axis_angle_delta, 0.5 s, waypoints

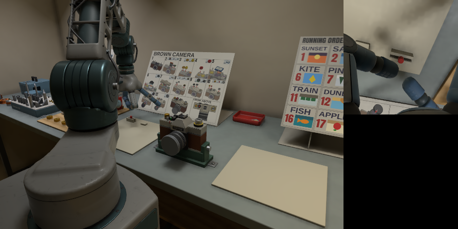R 497 331 47, 0 0 -100, 47 88 0, 15, tips 0 -17 127, 124 0 138, 0 17 127, -124 0 138. Base. Camera -90 -313 350, 75 56 -35, 59 -81 -3

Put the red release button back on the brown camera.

position: 0.1 0.0 -1.7; rotation: 0.25 -0.43 -0.86 0.1; gripper: 1.6; thumb: 0.0 0.0 0.0; index: 0.1 0.0 -0.1; middle: 0.0 0.0 0.0; ring: 0.0 0.0 0.0
